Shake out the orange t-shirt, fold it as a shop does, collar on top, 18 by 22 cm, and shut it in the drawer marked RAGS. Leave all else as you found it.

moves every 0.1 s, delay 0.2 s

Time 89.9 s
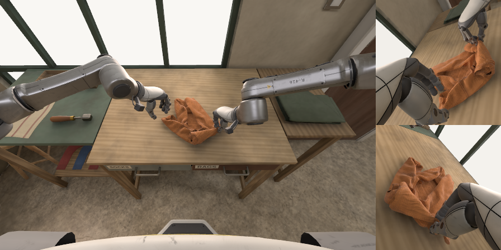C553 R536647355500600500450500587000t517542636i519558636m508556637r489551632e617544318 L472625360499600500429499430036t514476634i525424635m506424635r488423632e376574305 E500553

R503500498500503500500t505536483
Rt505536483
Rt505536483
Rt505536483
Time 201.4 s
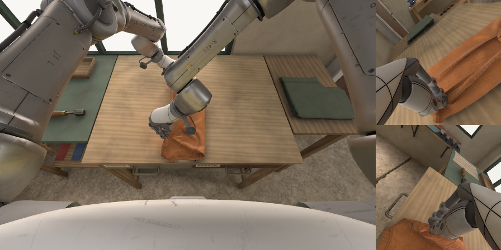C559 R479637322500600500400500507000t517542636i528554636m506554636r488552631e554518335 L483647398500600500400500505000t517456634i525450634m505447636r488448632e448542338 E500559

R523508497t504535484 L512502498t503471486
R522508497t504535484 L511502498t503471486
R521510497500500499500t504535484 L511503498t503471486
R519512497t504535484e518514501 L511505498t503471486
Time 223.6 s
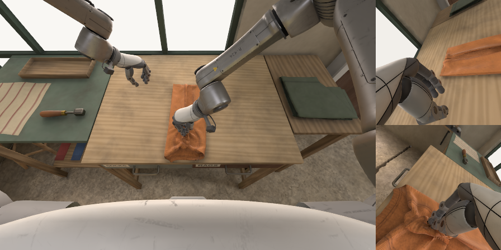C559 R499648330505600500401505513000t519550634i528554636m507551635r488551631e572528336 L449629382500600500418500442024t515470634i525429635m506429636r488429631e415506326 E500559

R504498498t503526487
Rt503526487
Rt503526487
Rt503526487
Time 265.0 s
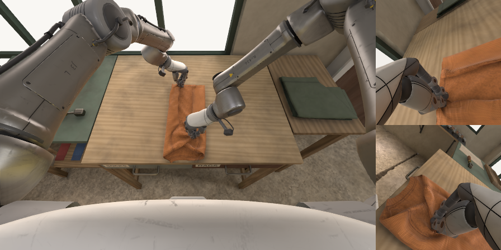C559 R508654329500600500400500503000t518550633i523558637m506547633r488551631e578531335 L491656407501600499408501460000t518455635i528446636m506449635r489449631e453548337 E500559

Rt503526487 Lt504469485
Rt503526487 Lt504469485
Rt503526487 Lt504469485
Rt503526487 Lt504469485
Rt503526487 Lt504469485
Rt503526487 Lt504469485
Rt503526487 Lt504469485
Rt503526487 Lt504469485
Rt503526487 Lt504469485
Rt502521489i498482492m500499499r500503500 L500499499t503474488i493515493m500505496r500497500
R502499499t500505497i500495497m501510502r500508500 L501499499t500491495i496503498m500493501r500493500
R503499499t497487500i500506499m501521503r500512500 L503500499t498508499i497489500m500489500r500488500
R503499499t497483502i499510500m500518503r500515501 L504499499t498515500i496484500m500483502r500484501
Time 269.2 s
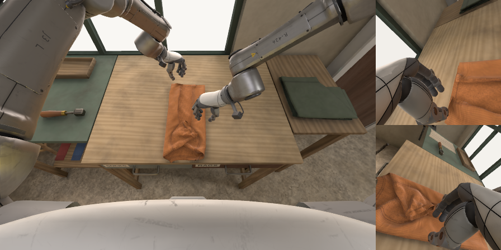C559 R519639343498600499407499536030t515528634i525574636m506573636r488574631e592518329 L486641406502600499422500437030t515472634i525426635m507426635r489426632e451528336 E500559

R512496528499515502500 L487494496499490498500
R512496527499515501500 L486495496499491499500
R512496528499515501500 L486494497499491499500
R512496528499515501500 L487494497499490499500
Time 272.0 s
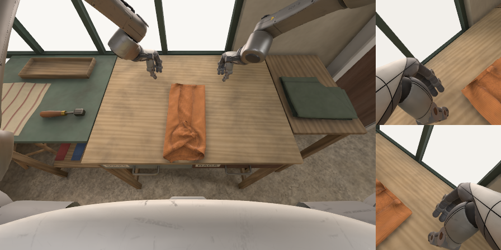C559 R541633397487599497479500598030t515528634i525574636m506573636r488574631e590518329 L464632401513599496474500403030t515472634i525426635m507426635r489426631e436511332 E500559

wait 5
Re509511500
Re522520497
Re530530495
R500500497e531533493
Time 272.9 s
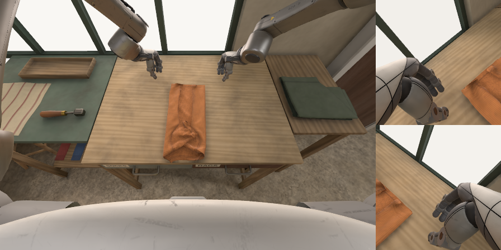C559 R541633397487599497479500598030t515528634i525574636m506573636r488574631e594521329 L464633401513599496474500403030t515472634i525426635m507426635r489426631e436512332 E500559

Re527533493
Re525534492
Re523539492
Re520540492
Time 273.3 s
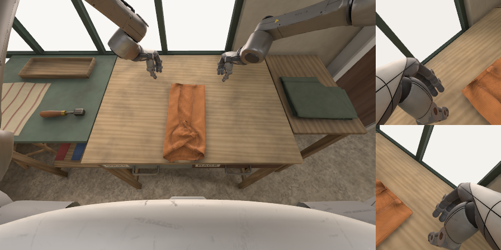C559 R541633397487599497479500598030t515528634i525574636m506573636r488574631e603529326 L463632401513599496474500403030t515472634i525426635m507426635r489426631e436511332 E500559

Re517538491
Re512538492
Re509540492
Re508539491
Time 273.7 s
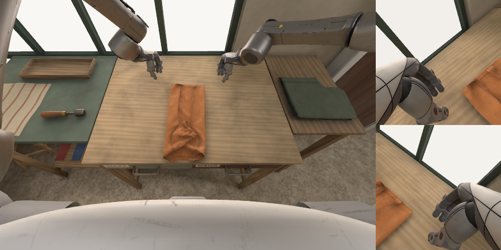C559 R541633397487599497479500598030t515528634i525574636m506573636r488574631e614548321 L464633401513599496474500403030t515472634i525426635m507426635r489426632e436512332 E500559

Re505540491
Re503542490
Re499543490
R499499499e496538492
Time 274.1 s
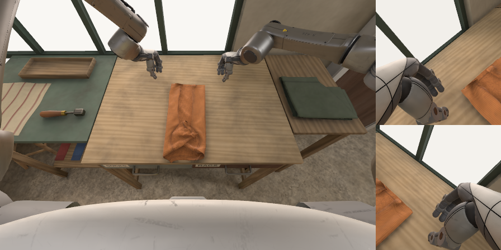C559 R541633397487599497479500598030t515528634i525574636m506573636r488574631e617559318 L463632401513599496474500403030t515472634i525426635m507426635r489426632e436511332 E500559

hold
hold
hold
hold
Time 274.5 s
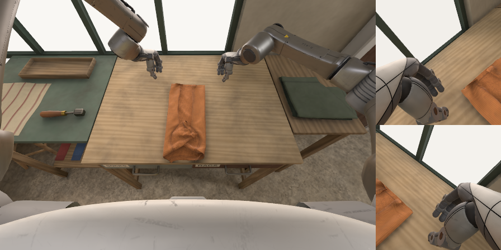C559 R541633397487599497479500598030t515528634i525574636m506573636r488574631e617572314 L463632401513599496474500403030t515472634i525426635m507426635r489426632e436512332 E500559

L503501499
L510504499502502499500
L520507500504503498500
L528510500505504497500
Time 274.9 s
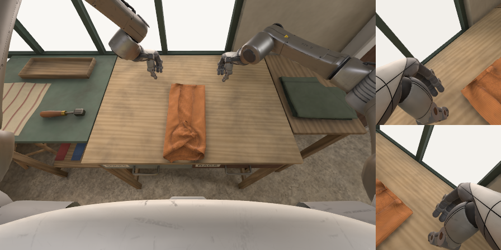C559 R541633397487599497479500598030t515528634i525574636m506573636r488574631e617572314 L466633401514599497473501404030t515472634i525426635m507426635r489426632e436513332 E500559

L536511501506504497500e493528507
L540512502507503497500e488534507
L541510503508502497500e485539507
L540506503508501498500e483541505
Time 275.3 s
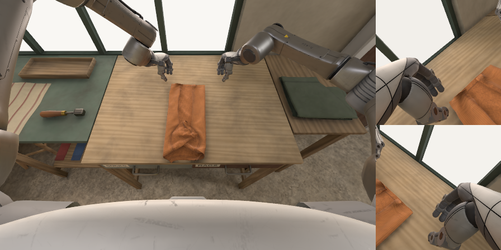C559 R541633397487599497479500598030t515528634i525574636m506573636r488574631e617572314 L478637402516599503469508405030t515472634i525426635m507426635r489426632e434518334 E500559

L535502504507499499500e480545503
L526499506504497500500e480546501
L516497507501496501500e478547499
L506495506499497502500e477547495
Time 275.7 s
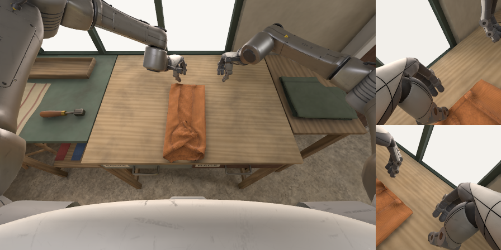C559 R541633397487599497479500598030t515528634i525574636m506573636r488574631e617572314 L495640405517598513469517406030t515472634i525426635m507426635r489426632e425538336 E500559

L496494505496497503500e476546492
L487493503494498503500e477542490
L481496500492499502500e479540489
L477494500492501501500e480534488
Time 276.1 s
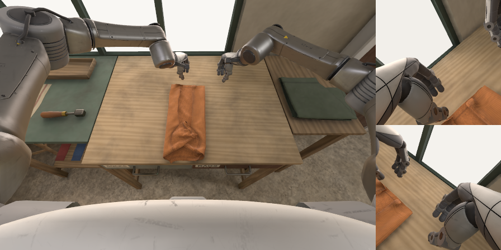C559 R541634397487599497479500598030t515528634i525574636m506573636r488574631e617572314 L495638408512599509473512405030t515472634i525426635m507426635r489426631e418552334 E500559

L476495498492502500500e483530488
L476496497493503500500e487528489
L478496497494503499500e490522491
L483497497495502499500e494516493
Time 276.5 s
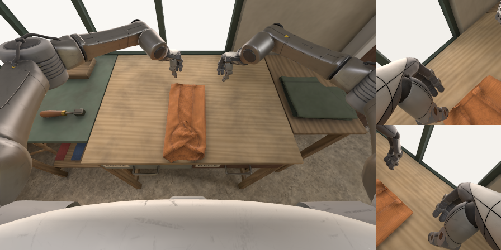C559 R541633397487599497479500598030t515528634i525574636m506573636r488574631e617572314 L486636407511599497471500404030t515472634i525426635m507426635r489426632e409565329 E500559

L490497498497501499500e498511496
L495499498
hold
hold
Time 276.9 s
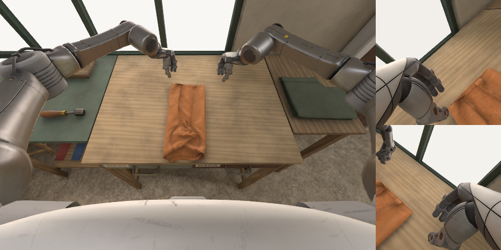C559 R541633397487599497479500598030t515528634i525574636m506573636r488574631e617572314 L480635406512599491469495405030t515472634i525426635m507426635r489426631e405571326 E500559

R499499499i500499500r500499500 Lt500501500r500499500
R495502501t500497500i500503500m500503500r500503500 L501501499t499504500i500496500m500496500r500496500
R488505503499499500500t499496500i500504500m500504500r500504500 L503504499499501500500
R481510506497497500500 L504508499
R476513508497496499500 L505511500499500501500
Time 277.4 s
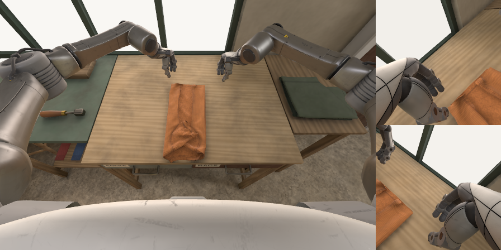C559 R540634398487599497479500598033t515526634i525575636m506575636r488576631e615573316 L480636407512599491469495405035t514474634i525424635m507424635r489423632e405572326 E500559

R473514508497496499500 L506512500499500501500
R473513509498497499500 L506511500499500501500
R473513508497497499500 L506511499499500500500
R474514508497496499500 L506511499499500500500
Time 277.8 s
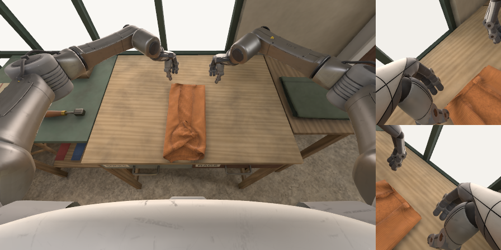C559 R532639400488599492474505597037t514524634i525577636m506577636r488578631e607575320 L482640407511599489468493405038t514476634i525422635m507422635r489422632e408574327 E500559

R476516507498496499500 L505514499498501501500
R480519506498497500500 L505517499
R486522504 L503521499
R491524501 L503524499
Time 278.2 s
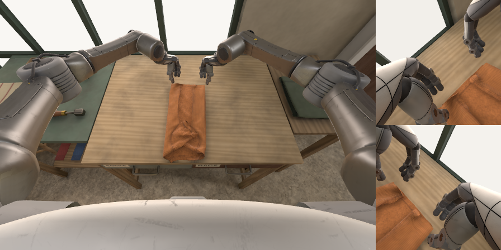C559 R520646404490599486469510595037t514524634i525577636m506577636r488578631e592580326 L485647407510599486467490406038t514476634i525422635m507422635r489422632e414577327 E500559

R495522499 L502521499
R497516499 L501516498
R499508499 L500508499
hold
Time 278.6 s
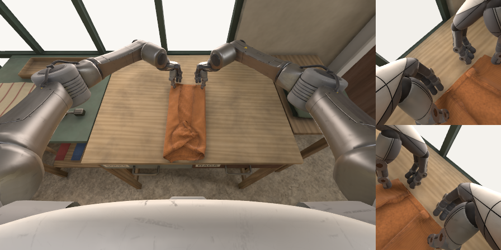C559 R516656405490598485468511594037t514524634i525577636m506577636r488578631e587584326 L486656407509598486467489406038t514476634i525422635m507422635r489422632e417582327 E500559

Lm500500501
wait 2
L500500498
R501499500
R501498500
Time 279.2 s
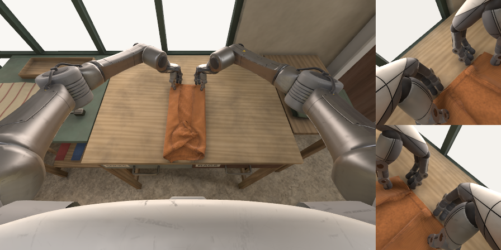C559 R516657405489598486468510594037t514524634i525577636m506577636r488578631e587585326 L486657407509599486467490406038t514476634i525422635m507423635r489422632e418582327 E500559

Lm499499501
hold
R500499499
Lm500498501
hold
